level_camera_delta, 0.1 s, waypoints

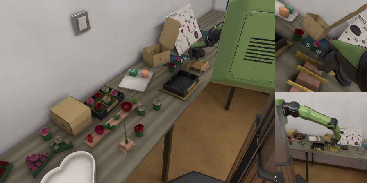R 336 668 1134, -5 100 4, -78 -6 62, 13, tips 15 33 124, 24 60 126, 6 61 125, -10 40 66. Base. Camera 723, -2 63 77, 100 4 0

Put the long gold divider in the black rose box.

R500522501498499499499t500501500i500500500m500500500r500500499
